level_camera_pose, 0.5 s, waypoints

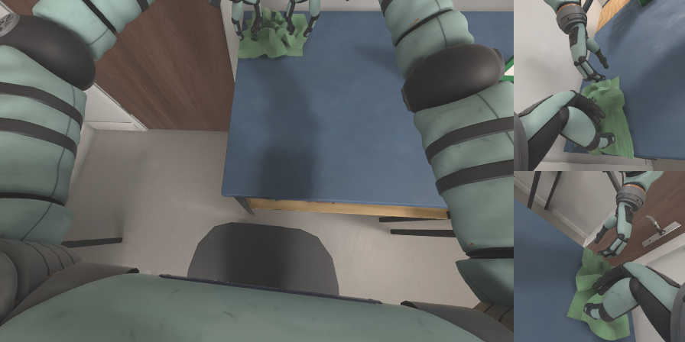R 101 313 493, 0 100 0, -92 0 39, 25, tips 13 20 104, 18 58 105, 4 58 105. L -33 315 494, 0 100 0, -87 0 -49, 26, tips 13 -20 105, 18 -58 105, 3 -58 105. Base. Head 6 54. Camera 1196, -3 95 32, 100 3 0
R525578373500600500408500539025t500500500i500500500m500500500 L492579373500600500413500451026t500500500i500500500m500500500 B500500500 E500500

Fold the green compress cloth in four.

R525586373500600500408500540025t500499500m500499500 L492586374500600500413500451026i500501500
